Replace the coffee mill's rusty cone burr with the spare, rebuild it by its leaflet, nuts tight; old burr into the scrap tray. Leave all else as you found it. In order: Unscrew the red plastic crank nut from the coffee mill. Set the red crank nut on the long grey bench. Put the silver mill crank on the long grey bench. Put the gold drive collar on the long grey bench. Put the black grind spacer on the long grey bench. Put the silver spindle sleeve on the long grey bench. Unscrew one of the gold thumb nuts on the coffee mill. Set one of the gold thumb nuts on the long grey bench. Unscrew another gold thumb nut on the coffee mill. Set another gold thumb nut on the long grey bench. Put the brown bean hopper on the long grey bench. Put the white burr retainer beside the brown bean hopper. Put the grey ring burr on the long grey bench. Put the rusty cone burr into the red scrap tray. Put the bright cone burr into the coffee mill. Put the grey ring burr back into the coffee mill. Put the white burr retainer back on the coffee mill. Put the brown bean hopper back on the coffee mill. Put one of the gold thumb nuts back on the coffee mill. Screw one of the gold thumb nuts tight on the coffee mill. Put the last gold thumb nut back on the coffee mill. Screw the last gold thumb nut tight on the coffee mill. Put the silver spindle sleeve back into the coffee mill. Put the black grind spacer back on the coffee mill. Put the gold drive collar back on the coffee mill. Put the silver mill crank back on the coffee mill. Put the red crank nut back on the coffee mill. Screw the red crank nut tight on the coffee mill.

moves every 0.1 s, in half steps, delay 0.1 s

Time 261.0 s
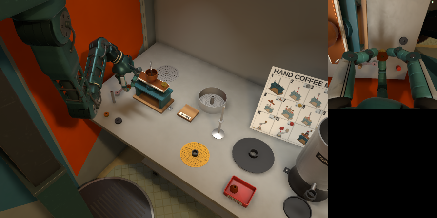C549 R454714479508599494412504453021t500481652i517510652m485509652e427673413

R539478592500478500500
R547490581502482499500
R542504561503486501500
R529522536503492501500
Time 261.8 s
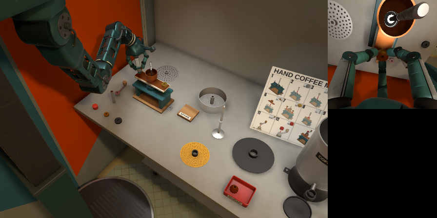C549 R465714502509599495422504438021t500481652i517510652m485509652e432667430

hold
R499508498503500501500
R499514498503500503500
R501516497
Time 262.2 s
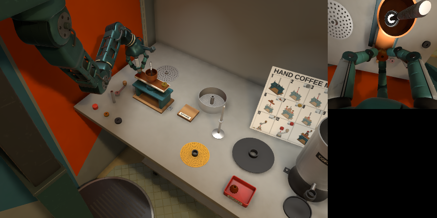C549 R465716502508600496422504438021t500481652i517510652m485509652e432668429

R500512500
R500508500
hold
hold
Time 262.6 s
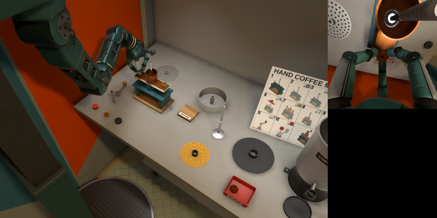C549 R465718502508600497421504438021t500481652i517510652m485509652e432668429

hold
R498500501499516498500
R499502503499532498500
R499504503499536498500
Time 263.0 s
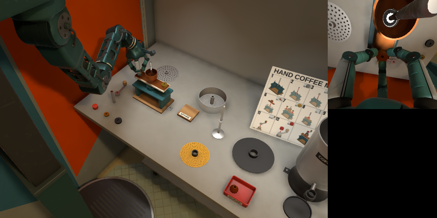C549 R465718502508600495415504448021t500480652i517510652m485509652e432667431

R498504501500534496500
R498502501501522497500
hold
hold
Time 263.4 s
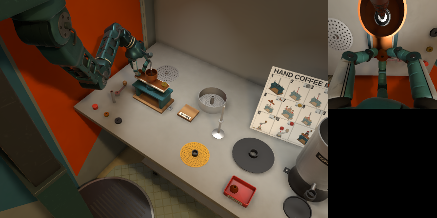C549 R465718502509599495407506463021t500480652i517510652m485509652e432666434

Rt500508497i490495496m510495495
Rt500503499i497498499m504498499
Rt500499500i501500500m499500500
Rt500499500m499501500
Rt500499500i501501500m498501500
Rt500498500i502501500m498501500
Rt500496500i503502500m497502500
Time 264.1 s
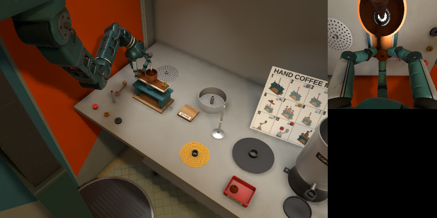C549 R465719502508599495408506462026t500478653i519511652m483510652e432666434

hold
Rt500499500m496502500
R502500499
R505500502
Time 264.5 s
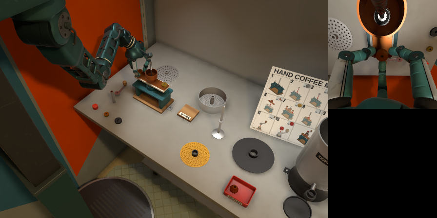C549 R465719502508599495408506462032t500475653i521512652m480512652e432666434

R521498516t500499500i501500500
R534494528t500499500
R511496519
R479498506500500500500
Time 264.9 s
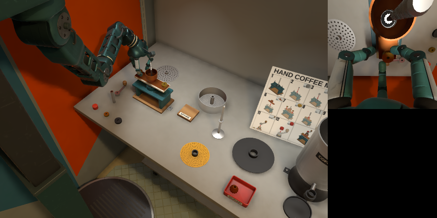C549 R470718505508599494407506462038t500474653i526515654m478512652e434663438

R460500508i494497498m499500500
R456500514i493496498
R460500502i490494497
R470500482i490494497
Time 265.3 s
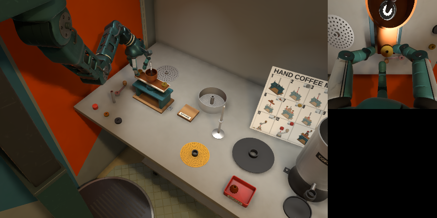C549 R462718506509599494408506462037t500474653i525515653m478513652e431664437

R494502468i497498499
R517500466i502501501
R520502456
R511502449t500506498
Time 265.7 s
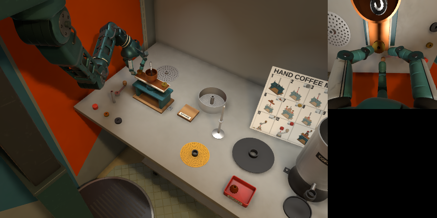C549 R462718501509600495408506462037t500469654i521512652m478513652e430667431

R516502462
R528502483t500509497
R528500513t500502499
R521500533t500499500
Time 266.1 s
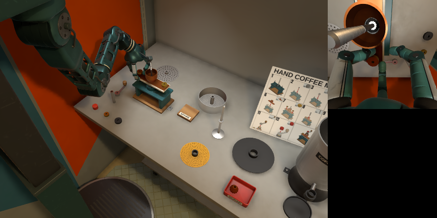C549 R467718495508599494408506462033t500476652i522513653m477513652e432668429

R529498536t500498501
R537500529m505497499
R522502530
R499500532m508495498
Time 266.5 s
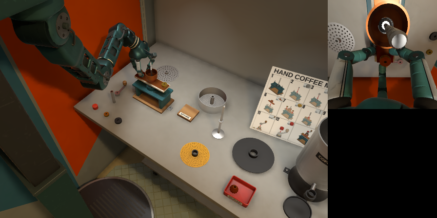C549 R471718502508599494408505462037t500474652i522513653m474515653e434664436

R475498518m503498499
R460498502m501500500
R454500509m499501500
R455500517
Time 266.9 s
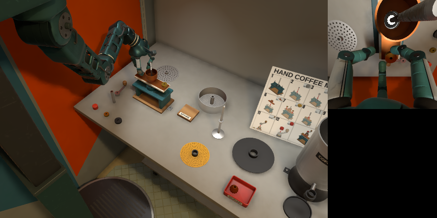C549 R467718505509599494408506462038t500474652i528516654m479512652e432663437

R463500503i493496497
R474502482i492496497
R496502467i498499499
R516498464
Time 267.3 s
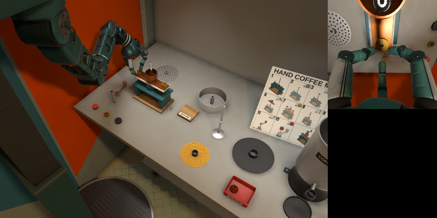C549 R460719504509599494408506462034t500474653i521512652m478513652e430665434

R517500455i501501501
R511502451t500506498
R518502463t500509497
R530500484t500509497
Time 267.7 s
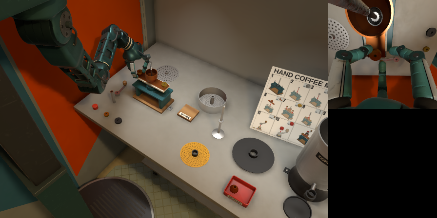C549 R464718496508599494408506462037t500471653i522513652m478513652e431668428

R526500514t500502500
R518502532t500499501
R529500536t500498501
R539500530
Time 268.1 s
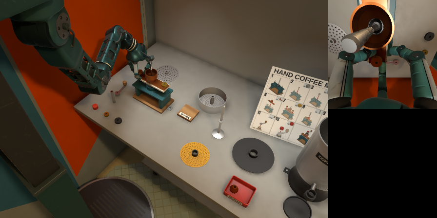C549 R467718499508600494408505462038t500475652i522513653m473516653e433666432

R524500529m507496499
R499500532m508495498
R474498521m503498499
R459498505m500500499
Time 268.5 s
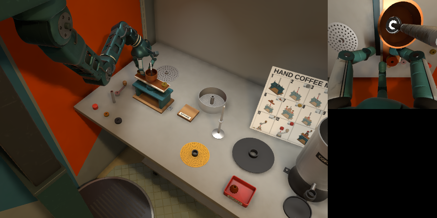C549 R471719505508599494408505462034t500475652i523513653m479512652e434663438

R453500507m499501500
R457500516i495497498
R465500503i492495497
R473500480i492495497
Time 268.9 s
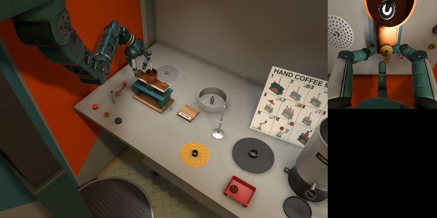C549 R462718506509599494408506462037t500475652i525515653m478513652e431664437

R494502468i497498499
R515500467i501500500
R519502454i502501501
R513502448
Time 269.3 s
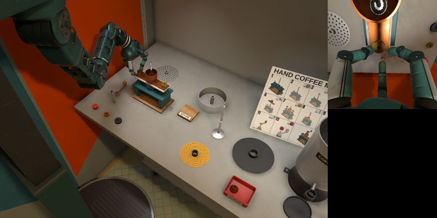C549 R462718502509600495408506462038t500468654i521512652m478513652e430667431

R518502461t500509498
R530500484t500509497
R528500513t500503499
R519502533t500499500
